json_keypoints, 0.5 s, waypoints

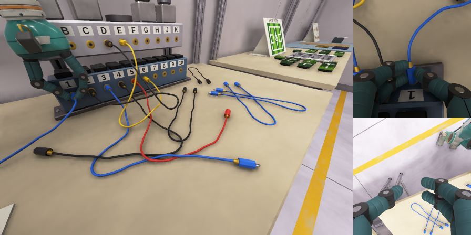R 267 -453 307, -1 0 -100, -29 96 1, 26, tips 0 -22 145, 12 21 146, -12 21 147. L 487 262 66, 2 -5 -100, -49 87 -6, 6, tips 0 11 144, 12 -13 146, -12 -12 147. Base. Head 0 36. Camera 195 -1 201, 81 0 -58, 0 -100 0
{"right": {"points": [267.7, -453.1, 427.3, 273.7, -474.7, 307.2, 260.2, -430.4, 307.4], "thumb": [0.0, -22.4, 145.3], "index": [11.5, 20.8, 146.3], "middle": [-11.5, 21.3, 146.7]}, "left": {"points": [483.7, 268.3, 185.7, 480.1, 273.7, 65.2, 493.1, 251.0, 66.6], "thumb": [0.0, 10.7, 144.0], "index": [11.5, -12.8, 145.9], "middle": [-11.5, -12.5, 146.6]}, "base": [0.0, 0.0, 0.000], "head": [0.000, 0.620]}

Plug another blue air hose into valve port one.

{"right": {"points": [269.2, -451.8, 427.4, 275.0, -473.5, 307.3, 261.6, -429.2, 307.5], "thumb": [0.0, -22.5, 145.3], "index": [11.5, 20.1, 146.2], "middle": [-11.5, 21.4, 146.7]}, "left": {"points": [490.2, 276.2, 188.7, 489.7, 280.1, 68.4, 499.8, 262.8, 69.5], "thumb": [0.0, -4.5, 136.2], "index": [11.5, 0.8, 139.9], "middle": [-11.5, 2.4, 139.7]}, "base": [0.2, 0.1, 0.000], "head": [0.022, 0.612]}
